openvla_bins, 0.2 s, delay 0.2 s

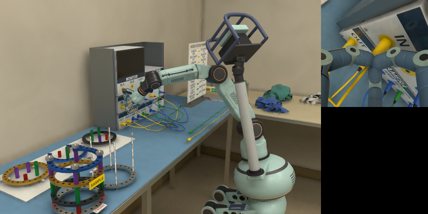R -192 3 1682, -62 56 55, 21 -56 80, 1, tips 0 -9 133, 4 3 130, -8 6 134. Base. Camera 606, 0 -96 -28

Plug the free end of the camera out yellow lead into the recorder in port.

133 120 123 128 128 128 11 128 114 134 142 136 135 114 136 136 128 128 128
